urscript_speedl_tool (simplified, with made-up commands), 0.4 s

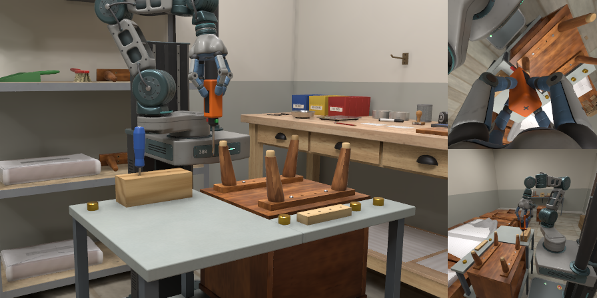R -33 37 1358, 11 98 -14, 57 -18 -80, 36, tips 0 -27 156, 28 0 157, 0 28 157, -26 0 157. Base. Camera 321, 0 15 99, 100 0 0

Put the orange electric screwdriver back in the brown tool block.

speedl(in_tool([-0.227, 0.019, -0.009, 0.00, -0.01, 0.03]), a=5)
rq_move(222)
set_thumb([0.000, 0.000, 0.000])
set_index([0.000, 0.000, 0.000])
set_middle([0.000, 0.000, 0.000])
set_ring([0.000, 0.000, 0.000])
set_base([0.000, 0.000, 0.000])
